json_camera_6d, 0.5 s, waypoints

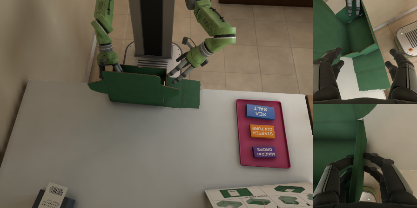R -205 -99 1191, 8 88 46, -99 4 10, 3, tips 19 -17 144, 18 2 144, -18 1 143, -18 -18 144. L 88 -145 1115, -64 41 65, 35 -60 72, 115, tips 19 68 147, 18 -63 147, -18 -63 147, -18 63 147. Base. Camera 1932, -1 -43 -90
{"right": {"position": [-0.205, -0.099, 1.191], "rotation": [-0.068, 0.464, -0.883, -0.995, 0.038, 0.096], "gripper": 0.003, "thumb": [0.019, -0.017, 0.144], "index": [0.018, 0.002, 0.144], "middle": [-0.018, 0.001, 0.143], "ring": [-0.018, -0.018, 0.144]}, "left": {"position": [0.088, -0.145, 1.115], "rotation": [-0.683, -0.691, -0.236, 0.354, -0.596, 0.721], "gripper": 0.115, "thumb": [0.019, 0.068, 0.147], "index": [0.018, -0.063, 0.147], "middle": [-0.018, -0.063, 0.147], "ring": [-0.018, 0.063, 0.147]}, "base": [0.000, 0.000, 0.000]}

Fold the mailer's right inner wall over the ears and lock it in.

{"right": {"position": [-0.205, -0.099, 1.191], "rotation": [-0.068, 0.464, -0.883, -0.994, 0.040, 0.097], "gripper": 0.000, "thumb": [0.019, 0.003, 0.134], "index": [0.018, -0.024, 0.127], "middle": [-0.018, -0.022, 0.128], "ring": [-0.018, 0.004, 0.134]}, "left": {"position": [0.038, -0.143, 1.109], "rotation": [-0.594, -0.801, 0.073, 0.625, -0.402, 0.670], "gripper": 0.079, "thumb": [0.019, 0.052, 0.147], "index": [0.018, -0.040, 0.146], "middle": [-0.018, -0.041, 0.146], "ring": [-0.018, 0.042, 0.146]}, "base": [0.000, 0.000, 0.000]}
